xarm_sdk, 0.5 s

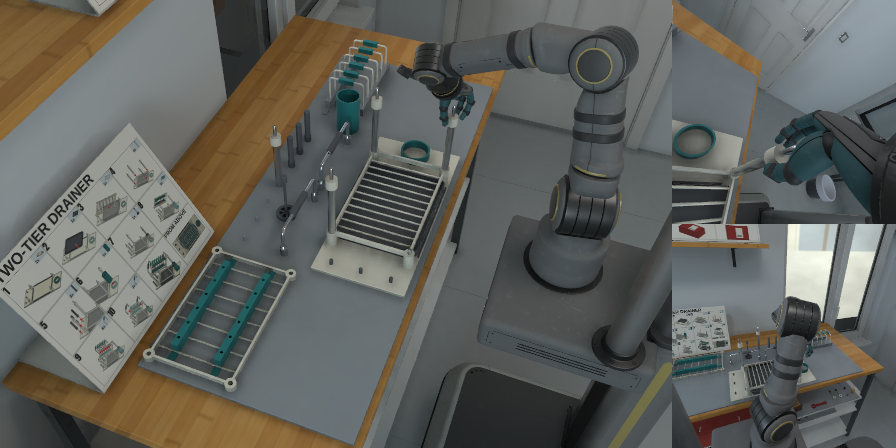R 351 -225 201, 1 0 -100, -49 -87 -1, 29, tips 13 18 104, 21 60 105, 5 60 106. Base. Camera 156 947 1141, 25 -63 -74, -93 -37 0
arm.set_servo_cartesian([350.8, -224.6, 200.8, -179.6, -0.5, -29.6])
arm.set_gripper_position(310)
arm.move_thumb(13.4, 18.3, 104.5)
arm.move_index(20.7, 60.1, 105.0)
arm.move_middle(5.0, 60.5, 105.5)
base.move(0.0, 0.0, 0.0)

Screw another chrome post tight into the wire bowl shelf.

arm.set_servo_cartesian([349.8, -223.1, 200.0, -179.9, -0.2, 32.1])
arm.set_gripper_position(321)
arm.move_thumb(12.6, 17.9, 104.5)
arm.move_index(19.7, 60.6, 105.0)
arm.move_middle(4.9, 61.1, 105.5)
base.move(0.1, -0.1, 0.0)
